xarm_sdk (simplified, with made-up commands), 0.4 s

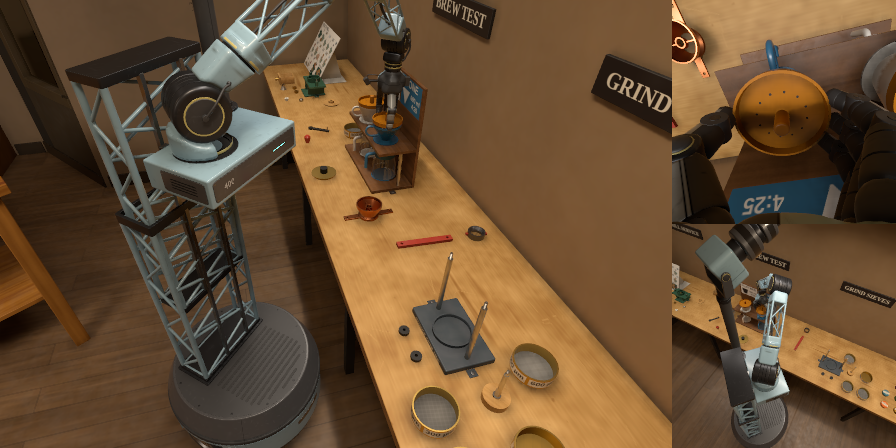R 258 733 1073, -2 -1 -100, -47 88 0, 109, tips 0 -69 176, 30 55 178, 0 63 178, -30 56 178. Base. Camera 782 -644 1738, -37 68 -63, 88 48 0
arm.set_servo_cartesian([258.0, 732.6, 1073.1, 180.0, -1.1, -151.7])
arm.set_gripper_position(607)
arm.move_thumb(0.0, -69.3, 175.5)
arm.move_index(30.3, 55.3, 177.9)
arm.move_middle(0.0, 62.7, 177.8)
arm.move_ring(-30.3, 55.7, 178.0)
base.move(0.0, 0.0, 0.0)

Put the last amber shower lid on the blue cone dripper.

arm.set_servo_cartesian([257.6, 732.1, 1067.6, 179.9, -1.0, -151.7])
arm.set_gripper_position(603)
arm.move_thumb(0.0, -70.3, 175.5)
arm.move_index(30.3, 56.4, 177.9)
arm.move_middle(0.0, 63.8, 177.7)
arm.move_ring(-30.3, 56.8, 178.0)
